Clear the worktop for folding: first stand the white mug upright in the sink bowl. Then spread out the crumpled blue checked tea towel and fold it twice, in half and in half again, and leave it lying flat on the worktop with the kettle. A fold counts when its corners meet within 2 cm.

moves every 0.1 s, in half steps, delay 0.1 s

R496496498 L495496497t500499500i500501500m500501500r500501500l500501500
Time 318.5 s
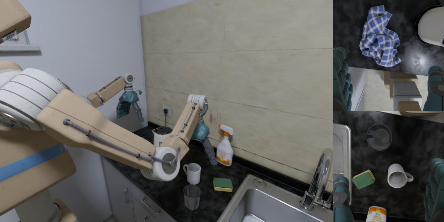C520 R533616419500600500418500557157t500404681i543593684m514593684r486593684l457593684e492577352 L434600514499600500582500443156t500597680i543407683m514407683r486407683l457407683e377561460

R496496498504504500500t500506500i500494500m500494500r500494500l500494500 L493492501503500486500t500494500i500506500m500506500r500506500l500506500
R496494498513508500500t500511500i500489500m500489500r500489500l500489500 L491486504507500463500t500488500i500512500m500512500r500512500l500512500
R496492498513516502500t500511500i500489500m500489500r500489500l500489500 L487474509508500462500t500488500i500512500m500512500r500512500l500512500
R497492501506526505500t500510499i500489500m500489500r500489500l500489500 L485458512508500475500t500489500i500511500m500511500r500511500l500511500
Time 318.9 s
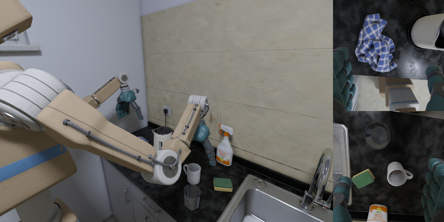C520 R533615419500600507422496562145t500413681i543583684m514583684r486583684l457583684e493578347 L434597515518598504581487442144t500587681i543417684m514417684r486417684l457417684e368569460

R502492505501538507500t500509499i500490500m500490500r500490500l500490500 L491450518509500487500t500490499i500511500m500511500r500511500l500511500
R504492509500550509500t500508499i500496499m500496499r500496499l500496499 L494450520508500493500t500490500i500511500m500511500r500511500l500511500
R503490508502556510500t500503499i500497499m500497499r500497499l500497499 L494448521508500493500t500490500i500511500m500511500r500511500l500511500
R501490507503560511500i500501500m500501500r500501500l500501500 L490448520508500493500t500490500i500511500m500511500r500511500l500511500
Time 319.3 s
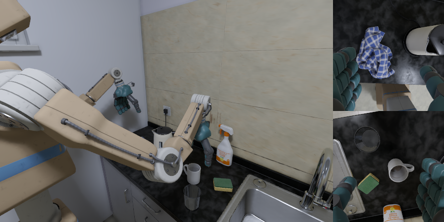C520 R534614421495600508449491586128t500421681i543575683m514575683r486575683l457575683e495576349 L433587520526596511580485441121t500576681i543430684m514430684r486430684l457430684e364567464

R499488506506562510500t500506501i500496500m500496500r500496500l500496500 L488448519507500495500t500490500i500511500m500511500r500511500l500511500
R499488506509564509500t500502500i500499500m500499500r500499500l500499500 L488446519507500495500t500490500i500511500m500511500r500511500l500511500
R500494504508564511500t500507501i500497500m500497500r500497500l500497500 L490448520509500496500t500490500i500511500m500511500r500511500l500511500
R501502507507562513500t500500499i500501500m500501500r500501500l500501500 L493450519509500496500t500490500i500511500m500511500r500511500l500511500
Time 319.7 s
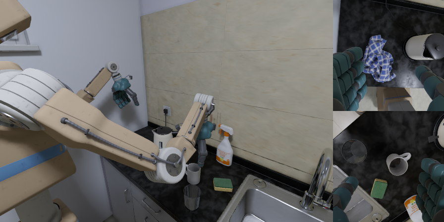C520 R535613423493598516497484599124t500424681i543573683m514573683r486573683l457573683e496575345 L431576524530594517579486440098t500566681i543443684m514443684r486443684l457443684e362562468

R503514508508562515500i500501500m500501500r500501500l500501500 L494458517506500496500t500490500i500511500m500511500r500511500l500511500
R501524507507562517500 L493472510504500497500t500490500i500505500m500505500r500505500l500505500
R501534507506562519500t500498500 L493484505t500490500i500505500m500505500r500505500l500505500
R501542507505560521500 L495490502t500500499i500501500m500501500r500501500l500501500
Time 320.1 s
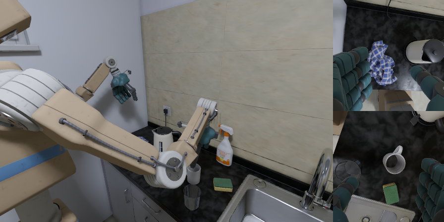C520 R536619425490596525545482587125t500424680i543574684m514574684r486574684l457574684e496576342 L431569527531593520579486440079t500556681i543451684m514451684r486451684l457451684e361559470

R500548504505560521500 Lt500494499i500505499m500505499r500505499l500505499
R499548506507560522500 Lt500498500i500501500m500501500r500501500l500501500
R499546506507558522500 Lt500495500i500501500m500501500r500501500l500501500
R500544504506556519500 Lt500496500i500501500m500501500r500501500l500501500
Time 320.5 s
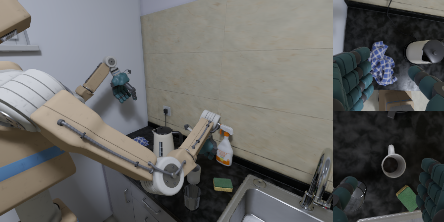C520 R537630427487593534581491557126t500423680i543574684m514574684r486574684l457574684e494580339 L431569527531593520579486440074t500553681i543454684m514454684r486454684l457454684e361558470

R499538506505548516500 Lt500487498i500506499m500506499r500506499l500506499
R498530504504538513500 Lt500498500i500499500m500499500r500499500l500499500
R498518504503528508500 Lt500499500i500498500m500498500r500498500l500498500
R497510501502518505500
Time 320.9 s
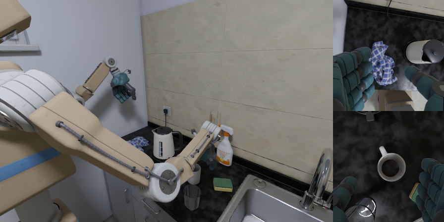C520 R537638429488591540596499529126t500423680i543574684m514574684r486574684l457574684e491582337 L431569527531593520579486440067t500548680i543455683m514455683r486455683l457455683e361558470

R496504498501508503500 Lt500502500
hold
hold
hold
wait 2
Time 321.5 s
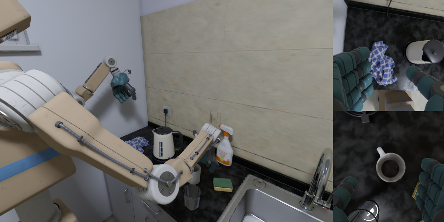C520 R537639429489591541597500526126t500423680i543574684m514574684r486574684l457574684e491583337 L431569527531593520579486440070t500549680i543454683m514454683r486454683l457454683e361558470

R494492499 L493494496
R494490499
hold
hold
hold
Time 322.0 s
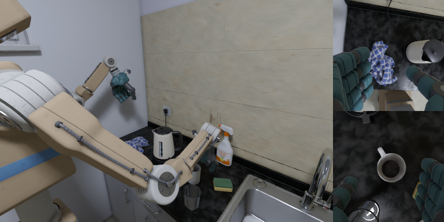C520 R537638429489591541597500526126t500423680i543574684m514574684r486574684l457574684e491583337 L430569527531593520579486440070t500549680i543454683m514454683r486454683l457454683e361559470

R496504503t500504500i500496500m500496500r500496500l500496500
R496516507t500505500i500495500m500495500r500495500l500495500
R494532515i500495500m500495500r500495500l500495500
R494546521t500505500i500495500m500495500r500495500l500495500
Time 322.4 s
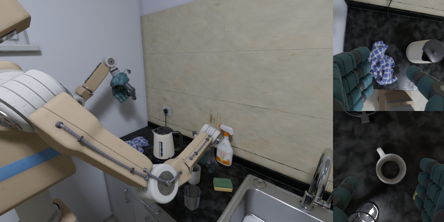C520 R537643431488591541596501526119t500426680i543570683m514570683r486570683l457570683e490583340 L430569527531593520579486440070t500549680i543454683m514454683r486454683l457454683e361558470

R492554525t500505500i500495500m500495500r500495500l500495500
R492552525i500499500m500499500r500499500l500499500
R493544519t500513501i500495500m500495500r500495500l500495500
R493532514t500503500i500498500m500498500r500498500l500498500
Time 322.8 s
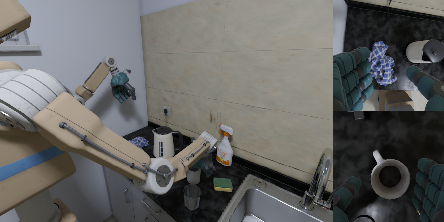C520 R536655436488591541596501526110t500431680i543567683m514567683r486567683l457567683e487583348 L430569527531593520579486440070t500549680i543454683m514454683r486454683l457454683e361559470

R494524508t500511500i500494500m500494500r500494500l500494500
R495514506t500497500i500501500m500501500r500501500l500501500
R496504503
hold
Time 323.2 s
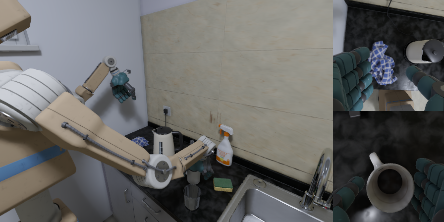C520 R535659438488591541596501526104t500435681i543564683m514564683r486564683l457564683e486583351 L430569527531593520579486440070t500549680i543454683m514454683r486454683l457454683e361559470

R496496498i500501500m500501500r500501500l500501500
Rt500502500i500497500m500497500r500497500l500497500
Rt500508500i500491500m500491500r500491500l500491500
Rt500511500i500488500m500488500r500488500l500488500
Rt500511500i500488500m500488500r500488500l500488500
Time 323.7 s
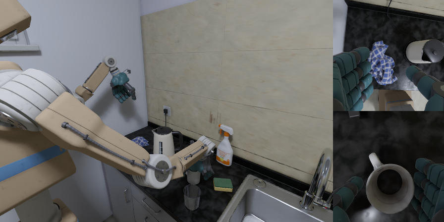C520 R535659438489591541597500526095t500437681i543558684m514558684r486558684l457558684e486583351 L430569527531593520579486440070t500549680i543454683m514454683r486454683l457454683e361559470

Rt500511500i500488500m500488500r500488500l500488500
Rt500511500i500488500m500488500r500488500l500488500
Rt500511500i500488500m500488500r500488500l500488500
Rt500511500i500489500m500489500r500502500l500489500
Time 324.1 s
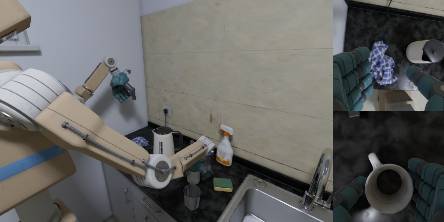C520 R535659438489591541597500526071t500448681i543545684m514545684r486545684l457545684e486583351 L430569527531593520579486440070t500549680i543454683m514454683r486454683l457454683e361559470

Rt500500499i500495500m500499500l500495500
Ri500495500m500501500l500495500
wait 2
Rt500501500
hold
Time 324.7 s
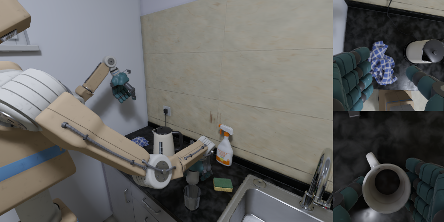C520 R535659438489591541597500526072t500446680i543544684m514544684r486544684l457544684e486583351 L430569527531593520579486440070t500549680i543454683m514454683r486454683l457454683e361559470

hold
Rt500505500i500498500m500498500r500498500l500498500
Rt500516498i500493499m500493499r500493499l500493499
Rt500527496i500489498m500489498r500489498l500489498
Rt500529494i500488497m500487497r500487497l500488497
Rt500530494i500486497m500486497r500486497l500486497
Rt500529494
hold
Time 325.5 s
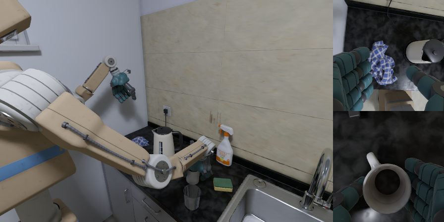C520 R535660438489591541597500526067t500449680i543542683m514542683r486542683l457542683e486583351 L430569527531593520579486440070t500549680i543454683m514454683r486454683l457454683e361559470

hold
R496484498
R496470498
R499446497500502500500
R503428495500504500500
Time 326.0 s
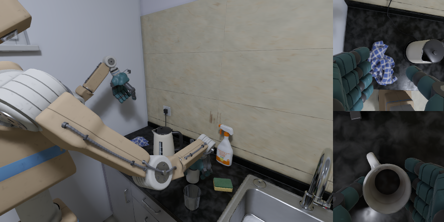C520 R535654438489591540597500525067t500449680i543542683m514542683r486542683l457542683e487584349 L430569527531593520579486440070t500549680i543454683m514454683r486454683l457454683e361559470

R511416488500510500500
R521414477500516500500
R537414463502528501500
R551416452502538501500
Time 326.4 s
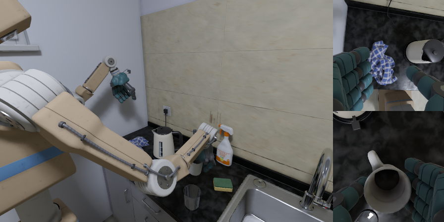C520 R541636433495591542599500512066t500450680i543542683m514542683r486542683l457541683e491582340 L430569527531593520579486440070t500549680i543454683m514454683r486454683l457454683e361559470

R564430441500544500500
R570444437500546500500
R573466432500548500500
R577482429500550500500
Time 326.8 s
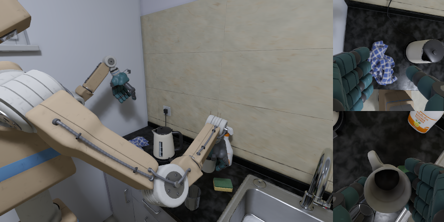C520 R557625419510591541597500477066t500450680i543542683m514542683r486542683l457541683e497577328 L430569527531593520579486440070t500549680i543454683m514454683r486454683l457454683e361558470

R578496427500550500500
R578504430501550498500
R576516431501550498500
R574524430499550497500
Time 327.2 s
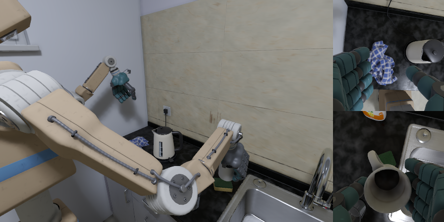C520 R575627404524591535581501442066t500450680i543542683m514542683r486542683l457541683e501573321 L430569527531593520579486440070t500549680i543454683m514454683r486454683l457454683e360558470

R574530430499550497500
R574534434499550497500
R574536434498550499500
R570534437499548497500
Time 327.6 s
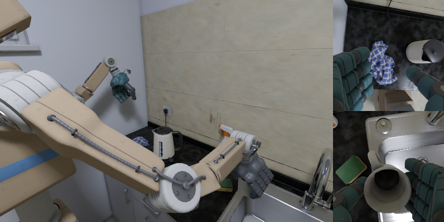C520 R593636389535591523553501415066t500450680i543542683m514542683r486542683l457541683e503570323 L430569527531593520579486440070t500549680i543454683m514454683r486454683l457454683e360559470

R560528443499542497500
R547522452499534497500
R531512466499524497500
R514504480499516497500
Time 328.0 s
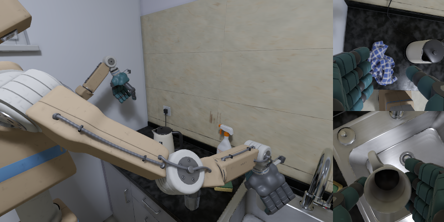C520 R605643378539591513529501404066t500450680i543542683m514542683r486542683l457541683e506566331 L430569527531593520579486440070t500549680i543454683m514454683r486454683l457454683e360559470

R502498492
hold
hold
hold
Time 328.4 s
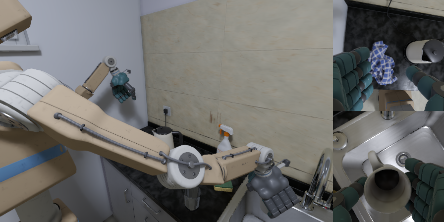C520 R606643377540591511526501403066t500450680i543542683m514542683r486542683l457541683e506566332 L430569527531593520579486440070t500549680i543454683m514454683r486454683l457454683e360559470

hold
R494496499 L496502500
R494506499e504504527 L496512500e511508501
R494518499e505518525 L496522498e511522501
R492528498e504528522 L496532498e511530501
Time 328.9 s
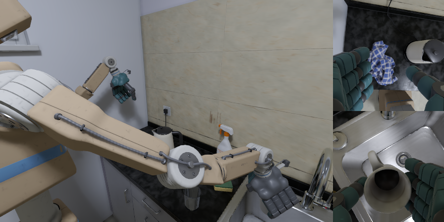C520 R606646377541591511526500403066t500450680i543542683m514542683r486542683l457541683e506568333 L430571527531593520579486440070t500549680i543454683m514454683r486454683l457454683e360562470

R494532499e503528524 L496538498e510534498
R495538497e503528529 L496544498e508538497
R495538497e503528529 L496542500e510538498
R492532498e503530524 L496538500e509534500
